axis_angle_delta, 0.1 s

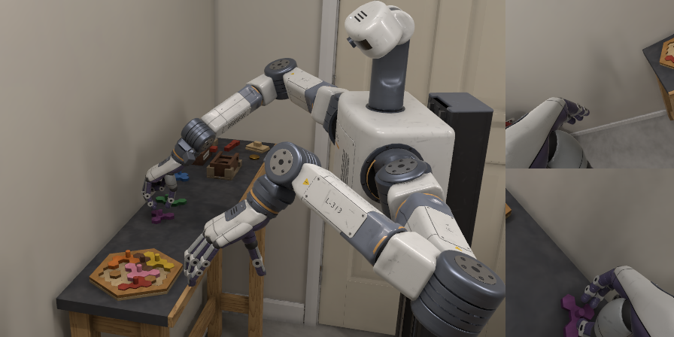R 533 -375 904, 0 0 -100, 100 -8 0, 22, tips 15 29 124, 24 66 126, 6 66 125, -10 40 66, -21 39 60. L 401 300 1090, 0 0 -100, -100 0 0, 96, tips 15 12 123, 21 -106 124, 4 -106 125, -13 -107 122, -28 -104 102. Base. Camera 473 1265 1672, -11 -92 -38, -99 11 2

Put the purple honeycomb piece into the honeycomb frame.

right position: 0.1 0.0 0.0; rotation: -0.29 0.45 -0.84 0.5; gripper: 2.2; thumb: 0.0 0.0 0.0; index: 0.0 0.0 0.0; middle: 0.0 0.0 0.0; ring: 0.0 0.1 -0.1; little: 0.0 0.0 0.0
left position: 0.0 0.0 0.0
base: 0.0 0.0 0.0
